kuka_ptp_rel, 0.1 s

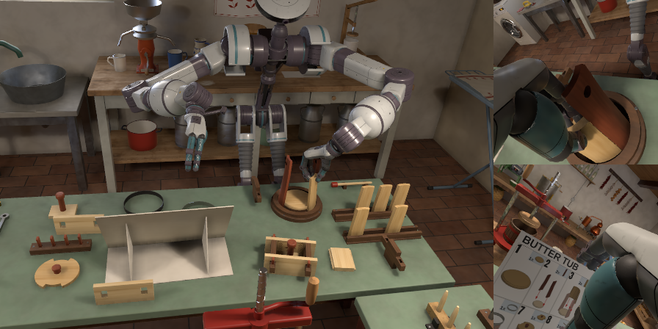R joints 66 65 -31 115 32 -70 47, 777 -431 312, 39 -13 -91, 90 -15 40, 119, tips 21 -14 152, 30 130 154, 6 130 155. L joints 113 30 -99 81 128 -80 -89, 700 37 173, 1 3 -100, 70 71 2, 8, tips 21 -43 153, 33 -71 155, 9 -71 155. Torso joints 480. Base. Camera 2053 -515 1121, -83 17 -54, 17 98 5

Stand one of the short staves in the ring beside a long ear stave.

R: PTP_REL {A1 -0.05, A2 0.05, A3 0.03, A4 -0.01, A5 0.04, A6 0.07, A7 0.01}
L: PTP_REL {A1 -0.12, A2 0.11, A3 -0.02, A4 0.06, A5 -0.13, A6 0.45, A7 0.51}
L: GRIP(0.0)
